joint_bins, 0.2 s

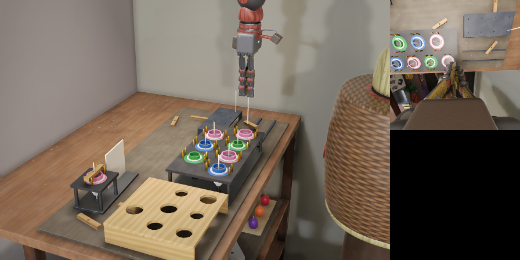R joints 16 5 43 103 0 28 -17, 463 -126 214, 0 0 -100, 0 -100 0, 1. Torso joints 419. Base. Camera 89 1158 687, 36 -84 -41, -92 -39 0

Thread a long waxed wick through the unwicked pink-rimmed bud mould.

119 132 131 128 126 123 139 0 128 128 128 128
